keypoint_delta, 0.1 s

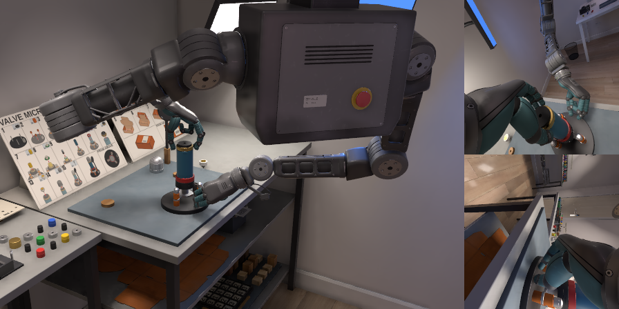R -76 701 1371, -58 62 52, -68 -2 -73, 5, tips 14 33 124, 15 61 126, 6 44 74, -10 40 66. L -126 531 1417, -2 100 -1, -97 -2 -26, 53, tips 15 -12 124, 24 -81 125, 7 -80 125, -10 -41 64. Base. Camera 738, 1 37 93, 100 -3 0

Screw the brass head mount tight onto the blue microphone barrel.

R503511499507505502501506496t506500500i501500500m500500499r500500500 L501500498519501475481500527t500500500i500501500m500499500r500500501
